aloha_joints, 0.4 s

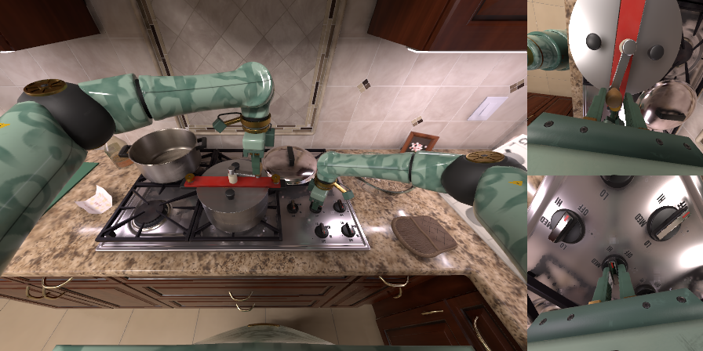R joints 83 28 -113 73 110 -72 7, 513 -201 35, 0 0 -100, -86 51 0, 13. L joints 101 11 -96 78 133 -107 5, 485 20 262, -1 0 -100, 100 -9 -1, 31. Torso joints 465. Base. Head 0 45. Camera 111 1 595, 71 0 -71, 0 -100 0
[1.755, 0.186, -1.671, 1.353, 2.320, -1.860, 0.086, 0.28, 1.457, 0.497, -1.973, 1.281, 1.923, -1.261, 0.128, 0.12, 0.465, 0.000, 0.000, 0.000, 0.001, 0.785]

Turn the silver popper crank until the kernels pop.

[1.799, 0.101, -1.812, 1.018, 2.402, -1.791, 0.659, 0.28, 1.457, 0.499, -1.972, 1.274, 1.928, -1.265, 0.122, 0.00, 0.465, 0.000, 0.000, 0.000, 0.002, 0.785]
